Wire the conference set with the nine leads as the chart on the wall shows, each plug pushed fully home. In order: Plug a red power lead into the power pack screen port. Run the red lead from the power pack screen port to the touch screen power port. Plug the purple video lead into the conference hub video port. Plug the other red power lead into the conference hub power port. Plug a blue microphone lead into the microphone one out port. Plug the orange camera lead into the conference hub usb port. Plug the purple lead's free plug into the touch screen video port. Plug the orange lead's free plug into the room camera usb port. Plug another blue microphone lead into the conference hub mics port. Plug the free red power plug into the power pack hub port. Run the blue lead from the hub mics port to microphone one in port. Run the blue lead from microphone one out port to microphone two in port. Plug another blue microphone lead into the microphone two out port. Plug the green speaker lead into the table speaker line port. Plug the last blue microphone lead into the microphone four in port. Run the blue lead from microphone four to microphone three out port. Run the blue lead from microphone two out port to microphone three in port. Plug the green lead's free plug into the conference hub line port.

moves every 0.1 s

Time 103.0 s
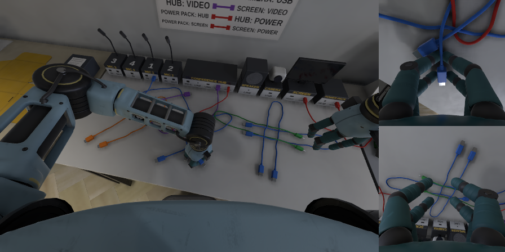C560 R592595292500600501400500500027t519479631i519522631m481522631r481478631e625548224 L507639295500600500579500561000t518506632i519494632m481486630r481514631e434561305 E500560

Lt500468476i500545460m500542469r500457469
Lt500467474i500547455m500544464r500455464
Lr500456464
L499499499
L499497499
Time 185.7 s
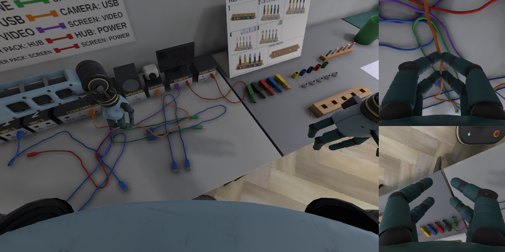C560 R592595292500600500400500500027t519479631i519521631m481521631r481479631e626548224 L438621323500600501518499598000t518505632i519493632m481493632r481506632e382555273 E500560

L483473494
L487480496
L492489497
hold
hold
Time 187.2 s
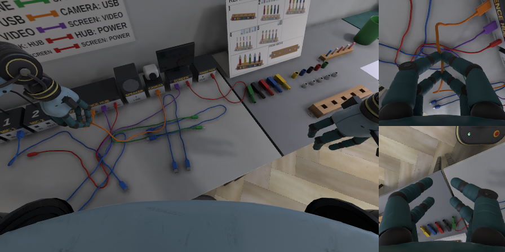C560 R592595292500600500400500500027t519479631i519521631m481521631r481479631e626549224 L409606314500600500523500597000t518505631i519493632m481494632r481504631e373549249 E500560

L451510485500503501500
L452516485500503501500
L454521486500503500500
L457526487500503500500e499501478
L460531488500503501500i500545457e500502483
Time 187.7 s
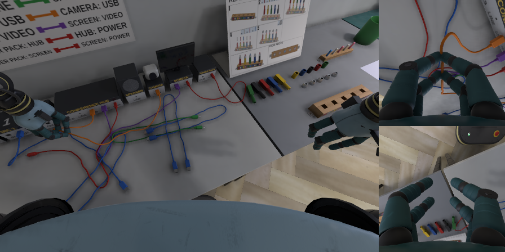C560 R592595292500600500400500500027t519479631i519521631m481521631r481479631e626548224 L389614309501600500528500596000t518504631i519494631m481494632r481504631e372548236 E500560

L467537490500503501500e499503491
L474542492500503501500e500502498
L482542495e500502504
L489540496501502501500e500502507
L494532497501502501500e500502508
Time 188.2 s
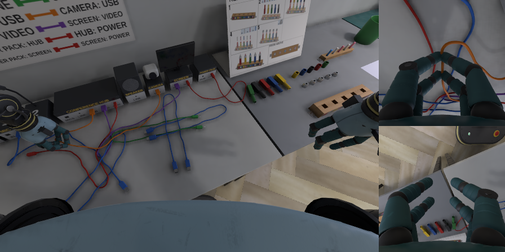C560 R592594292500600500400500500027t519479631i519521631m481521631r481479631e626549224 L379631306500600500532500595000t518504631i519494631m481494632r481504631e372549235 E500560

L497524498e501502505
L499513498
L500505499
hold
hold
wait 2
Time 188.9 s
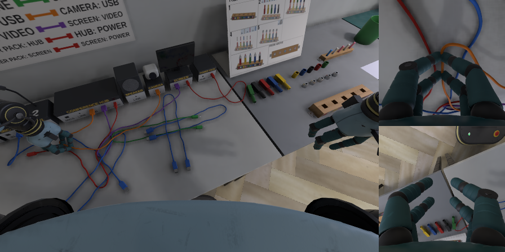C560 R592594292500600500400500500027t519479631i519521631m481521631r481479631e626549224 L379636306499600500532500595000t518504631i519494631m481494632r481504631e372550237 E500560

L500501499t500472480i500542464m500541464r500460464
Lt500492493i500520486m500519486r500482486
L500501499t500518500i500488498m500488498r500514498
Lt500525501i500475500m500475500r500526500
Lt500527502i500471501m500472501r500529501
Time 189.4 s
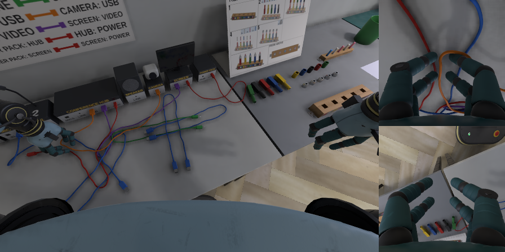C560 R592594292500600500400500500027t519479631i519521631m481521631r481479631e626549224 L379636306499600500532500595027t518523631i519480631m481480631r481520631e372550237 E500560

Lt500516500i500481501m500482501r500519501
Lt500505500i500493500m500493500r500507500
Lt500499500i500499500m500499500
Li500501500
Lr500499500
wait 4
L500494499
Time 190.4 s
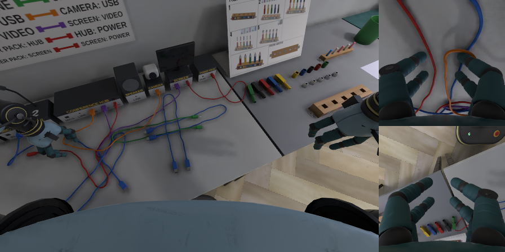C560 R592594292500600500400500500027t519479631i519521631m481521631r481479631e626549224 L379636306499600500532500595046t518531631i519469631m481468631r481531631e372550237 E500560

L500487499
L500478499
L501471499
L501466500
L500464499
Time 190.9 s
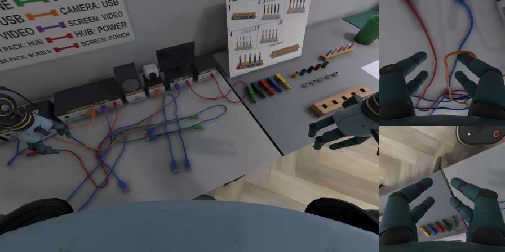C560 R592594292500600500400500500027t519479631i519521631m481521631r481479631e626549224 L379626306499600500532500595046t518531631i519469631m481468631r481531631e372548233 E500560

L500468499
L500475499
L500485499
hold
hold
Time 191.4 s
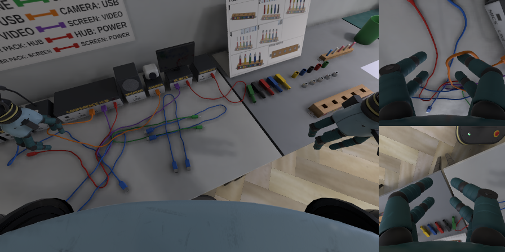C560 R592594292500600500400500500027t519479631i519521631m481521631r481479631e626549224 L379617306499600500532500595047t518532631i519469631m481468631r481531631e372547231 E500560

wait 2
Lt501499500
L500501499
L500505499
L500510499
L500514499t500499499
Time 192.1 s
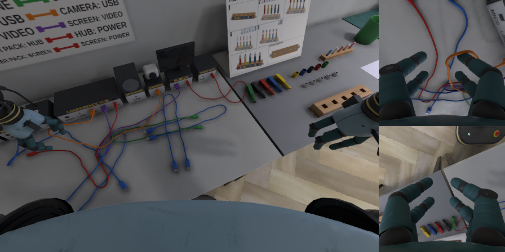C560 R592594292500600500400500500027t519479631i519521631m481521631r481479631e626549224 L379620306499600500532500595046t519531631i519469631m481468631r481531631e372548232 E500560

L501518499
L501522499
L500524499
L500525499t499501501
L502524499
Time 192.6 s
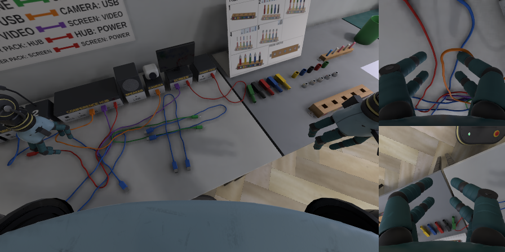C560 R592594292500600500400500500027t519479631i519521631m481521631r481479631e626549224 L379630306499600500532500595046t519531631i519469631m481468631r481531631e372548234 E500560

L505523498
L509518496
L516511494
L519501492
L518491493
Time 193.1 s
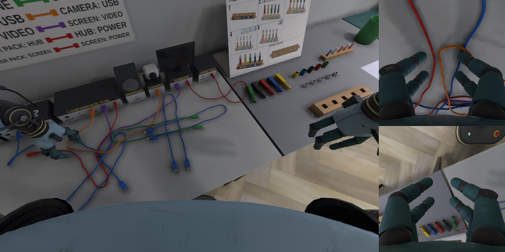C560 R592594292500600500400500500027t519479631i519521631m481521631r481479631e626549224 L384635304499600500532500595046t518531631i519469631m481468631r481531631e372549236 E500560

L513483494
L508478496
L505475498
L503474499
L502476499
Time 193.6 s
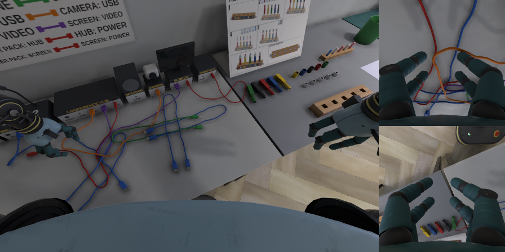C560 R592594292500600500400500500027t519479631i519521631m481521631r481479631e626549224 L387626303499600500532500595046t518531631i519469631m481468631r481531631e372547232 E500560

L502478499
L502481499
Re501500500 L501485498e500506495
L501490499
hold
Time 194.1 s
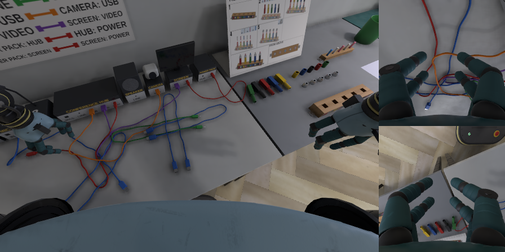C560 R592594292500600500400500500027t519479631i519521631m481521631r481479631e626548224 L388619303499600500532500595046t518531631i519469631m481468631r481531631e372548230 E500560

hold
L500500499
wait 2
L507499500500507499500t500495500i500505500m500505500r500495500
L515498502500515499500
L526497504500525499500t500494500i500505500m500505500r500495500
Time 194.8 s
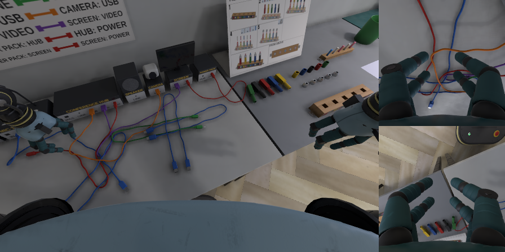C560 R592594292500600500400500500027t519479631i519521631m481521631r481479631e626548224 L391618304500600500542500591038t518527631i519472631m481472631r481527631e372548231 E500560

L534497505500533500500t500494500i500505500m500505500r500495500
L542497506500540500500i500505500m500505500r500495500
L547497507500545500500t500497499i500505499m500505499r500496499
L550496508500548499500t500490497i500515496m500515496r500485496
L550496508500549499500t501500500i500501500m500502500r500499500e502502535
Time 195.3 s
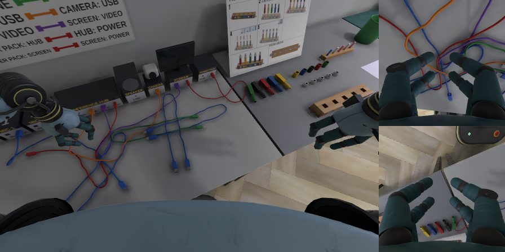C560 R592594292500600500400500500027t519479631i519521631m481521631r481479631e626548224 L410617307500600500587500549018t518517630i519483629m481483629r481517629e372549240 E500560

L551496508500549499500t500502501m500498501e503502538
L551496508500549499500e505502540
L551496507500549499500e509504542
L550496507500549500500e512503544
L550496507500549499500e516503545
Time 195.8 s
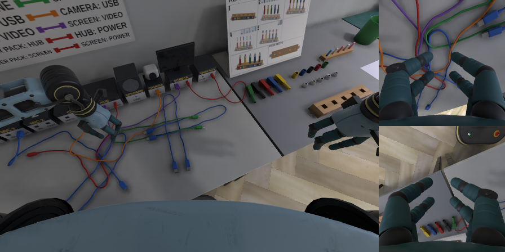C560 R592595292500600500400500500027t519479631i519521631m481521631r481479631e626548224 L432616310499600499597500477026t518521631i519479631m481479631r481521631e375551258 E500560

L550498508500549499500e519501546
L550501508500549499500
L550505508501549499500
L549509507501549499500
L547514507500547499500
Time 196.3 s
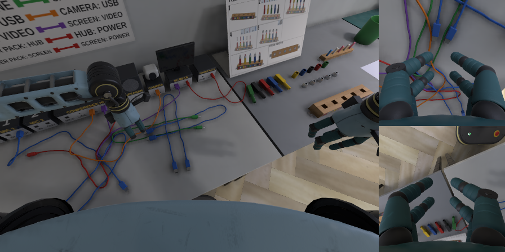C560 R592595292500600500400500500027t519479631i519521631m481521631r481479631e626548224 L453618314499600499556500417026t518521631i519479631m481479631r481522631e385553278 E500560

L542518506500541499500
L535520505500533499500
L526518504501520499500
L518515502501510499500
L509509501
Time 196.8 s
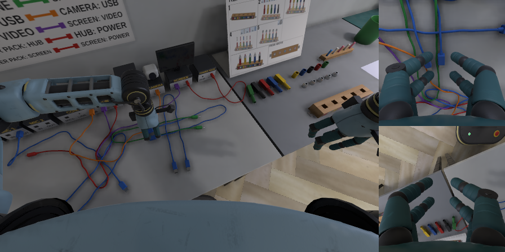C560 R592595292500600500400500500027t519479631i519521631m481521631r481479631e626548224 L466625316499600499521499402026t518521631i519479631m481479631r481522631e396557289 E500560

hold
L500501499
hold
hold
L499510499500498500500
L499521499500497500500
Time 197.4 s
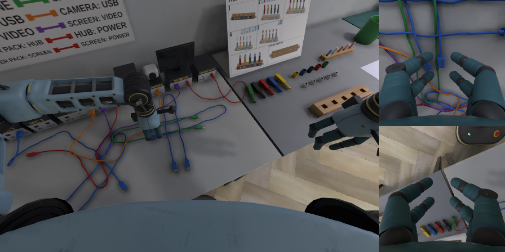C560 R592595292500600500400500500027t519479631i519521631m481521631r481479631e626548224 L467627316500600500522500402026t518521631i519479631m481479631r481522631e396558290 E500560

L499529498500497500500
L500528499
L500522498
L499514499501499499500t500495500i500505500m500505500r500496500
hold
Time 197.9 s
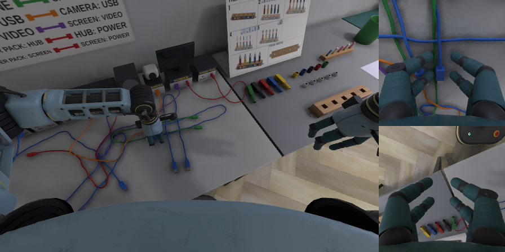C560 R592595292500600500400500500027t519479631i519521631m481521631r481479631e626548224 L467637316500600499524499403026t518521631i519479631m481479631r481521631e398562290 E500560

Lt500494500m500505500r500496500
Lt500495500i500505500m500505500r500496500
L500500499t500495500m500505500r500496500
Lt500494500i500505500m500505500r500496500
Lt500495500i500505500m500505500r500501500
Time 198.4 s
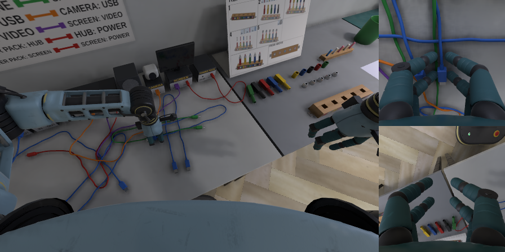C560 R592595292500600500400500500027t519479631i519521631m481521631r481479631e626548224 L467638316500600500525500403009t518511631i519486631m481486631r481516631e398563289 E500560

Lt500494500i500505500m500500499r500501500
Lt500494500i500505500
Lt500494500i500506500r500499500
Lt500493499i500507499
Lt500496498i500504498m500501500r500498499
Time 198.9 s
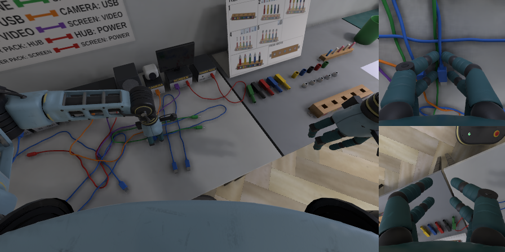C560 R592595292500600500400500500027t519479631i519521631m481521631r481479631e626548224 L467638316500600500525500403001t518506633i519489633m481485631r481517631e398563290 E500560

Lt500483491i500524488m500521491r500478491
Lt501472481i500540472m500537477r500462477
Lt501465473i500547458m500544464r500455464
hold
hold
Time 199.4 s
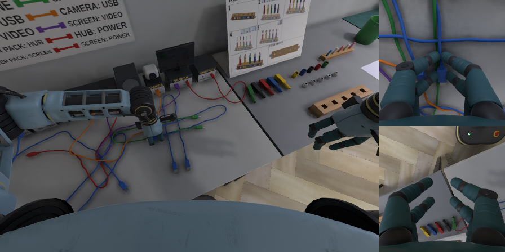C560 R592595292500600500400500500027t519479631i519521631m481521631r481479631e626548224 L467638316500600500525500403000t518505632i519490631m481488630r481513630e398563290 E500560

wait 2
L499499499
L499496499
L499491499
L500486499
L500481500
L499479500
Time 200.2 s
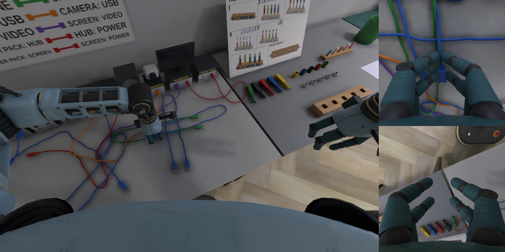C560 R592595292500600500400500500027t519479631i519521631m481521631r481479631e626548224 L467634316500600500525500403000t518505632i519490631m481488630r481513630e397561289 E500560

L499481499
L499485499
L499490499
hold
hold
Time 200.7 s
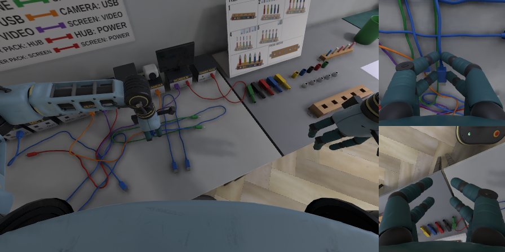C560 R592595292500600500400500500027t519479631i519521631m481521631r481479631e626548224 L467628316500600500525500403000t518505632i519490631m481488630r481513630e396559289 E500560

hold
L505500496500493501500e504499504
L511499491500485501500e508499507
L520498484500473501500
L527497479500464500500
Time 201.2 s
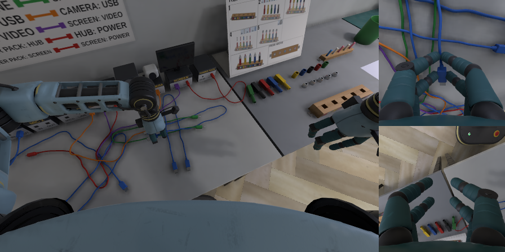C560 R592595292500600500400500500027t519479631i519521631m481521631r481479631e626548224 L471627313499600500544500410000t518505632i519490631m481488630r481513630e398559291 E500560

L534497476500456500500
L538497476500450499500
L542498477500447500500
L545498480500446499500
L546500484500446500500
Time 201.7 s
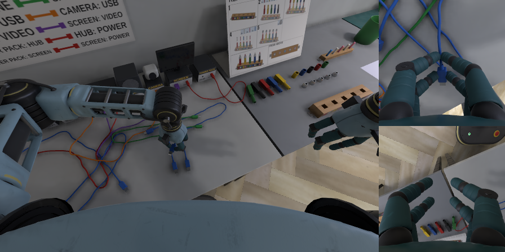C560 R592595292500600500400500500027t519479631i519521631m481521631r481479631e626548224 L488627304499600499594500465000t518505632i519490631m481488630r481513630e411564298 E500560

L547500488500445499500
L548501492501445499500
L548503496501446500500t501469476i500544461
L548507499501446500500
L545511500500447499500
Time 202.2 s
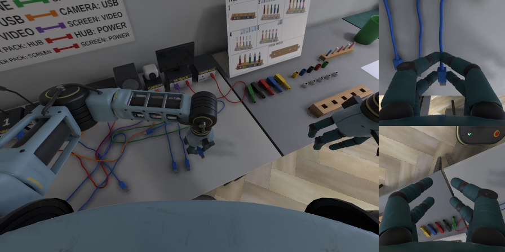C560 R592595292500600500400500500027t519479631i519521631m481521631r481479631e625548224 L509628301499600499590501544000t518502630i519492631m481488630r481513630e431571302 E500560

L538517501501453499500
L529522500501462499500
L518522500501477499500
L509519500501489499500
L502512500
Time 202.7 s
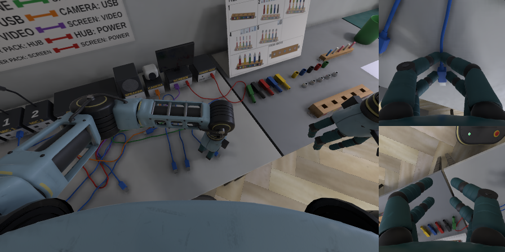C560 R592595292500600500400500500027t519479631i519521631m481521631r481479631e625548224 L520637302500600499564501577000t518502630i519492631m481488630r481513630e443577300 E500560

hold
hold
L499500499
hold
hold
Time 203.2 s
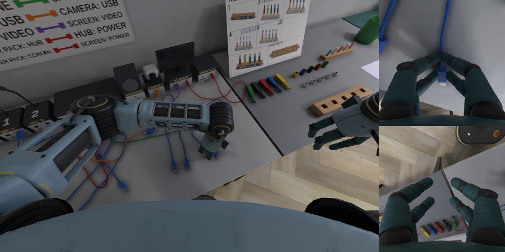C560 R592595292500600500400500500027t519479631i519521631m481521631r481479631e625548224 L520638302500600500564500577000t518502630i519492631m481488630r481513630e443578300 E500560

Li500543462m500543465r500457466
Lt500481485i500533475m500533477r500467477
Lt500504497i500506494m500509494r500491494
Lt500522500i500484500m500488500r500510500
Lt500524502i500480501m500485501r500513501
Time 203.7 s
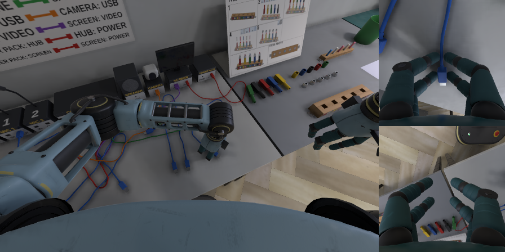C560 R592595292500600500400500500027t519479631i519521631m481521631r481479631e625548224 L520638302500600500564500577014t518516630i519486630m481484630r481517630e443578300 E500560

Lt500520502i500480502m500484502r500514502
Lt500507501i500491501m500492501r500507501
Lt501500500i500498500m500498500r500502500
Lt500498500
Li500501500m500501500
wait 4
L499499499
hold
L499498499
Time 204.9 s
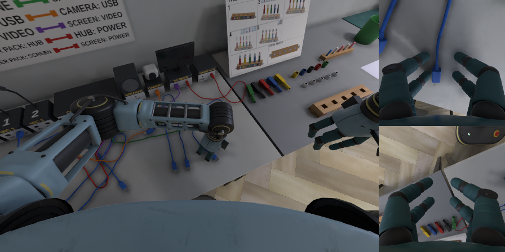C560 R592595292500600500400500500027t519479631i519521631m481521631r481479631e625548224 L520638302500600500564500577037t518527631i519474631m481474631r481527631e443578300 E500560

L500492499
L500485499
L499478499
L499475500t500495500i500505500m500505500r500495500
L499476500t500491498i500513497m500512497r500487497
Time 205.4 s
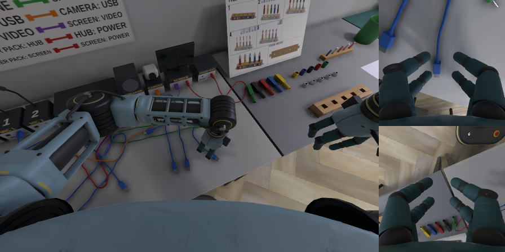C560 R592595292500600500400500500027t519479631i519521631m481521631r481479631e625548224 L520630302500600500564500577031t518524631i519476631m481476631r481524631e443575301 E500560

L499480499t500496500i500504500m500504500r500496500
L499487499t500490497i500514496m500514496r500486496
Lt500502501i500497501m500497501r500503501
hold
Lm500493502
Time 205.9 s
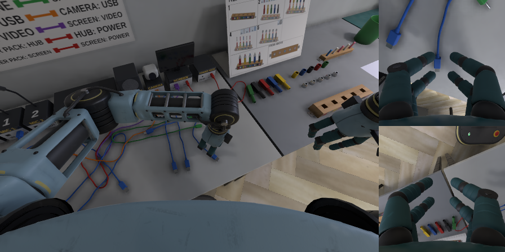C560 R592595292500600500400500500027t519479631i519521631m481521631r481479631e625548224 L520626302500600500564500577024t518521631i519481630m481480630r481519630e443573302 E500560

hold
R498499500 L499498499500499500500
R493501503500497500500 L497490499500494500500
R486502507500492499500 L493479499501488500500
R474505510500486499500 L482468498501479500500
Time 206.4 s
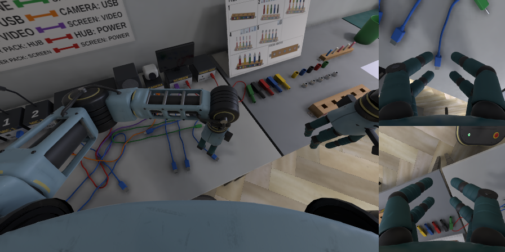C560 R589595294500600500400500495027t519479631i519521631m481521631r481479631e626548226 L518622302500600500557500582027t518522631i519479631m481479631r481521631e442572302 E500560

R463507512500480500500 L468463497500471500500e473483505
R453509513500475500500 L450465495499464501500e455480503
R446510513500472500500 L436470494499460501500e442482497
R442511511501472500500 L427477494499458501500e432478490
R441511507501472501500 L424482494499457501500e426481481
